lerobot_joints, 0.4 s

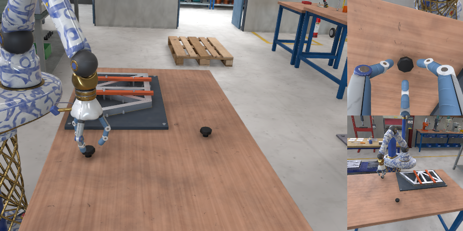R joints 106 34 8 112 -7 35 -116, -15 -424 50, 0 0 -100, 93 38 0, 58, tips 0 -37 147, 32 19 147, -32 19 147. Torso joints 576. Base. Camera -686 -1162 604, 76 49 -42, 56 -82 6
{"j1.pos": 106.5, "j2.pos": 33.7, "j3.pos": 7.8, "j4.pos": 111.9, "j5.pos": -7.3, "j6.pos": 34.7, "j7.pos": -116.1, "grip.pos": 41, "thumb_x.pos": 0.0, "thumb_y.pos": -36.9, "thumb_z.pos": 146.7, "index_x.pos": 32.3, "index_y.pos": 18.5, "index_z.pos": 146.6, "middle_x.pos": -32.0, "middle_y.pos": 18.5, "middle_z.pos": 146.5, "t1.pos": 576.3, "forward.pos": 0.0, "left.pos": 0.0, "turn_left.pos": 0.0}

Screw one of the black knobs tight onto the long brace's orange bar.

{"j1.pos": 106.0, "j2.pos": 36.6, "j3.pos": 7.2, "j4.pos": 112.3, "j5.pos": -7.8, "j6.pos": 31.4, "j7.pos": -115.4, "grip.pos": 41, "thumb_x.pos": 0.0, "thumb_y.pos": -37.1, "thumb_z.pos": 146.7, "index_x.pos": 32.1, "index_y.pos": 18.0, "index_z.pos": 146.6, "middle_x.pos": -32.2, "middle_y.pos": 18.8, "middle_z.pos": 146.6, "t1.pos": 576.4, "forward.pos": -0.1, "left.pos": -0.1, "turn_left.pos": 0.0}
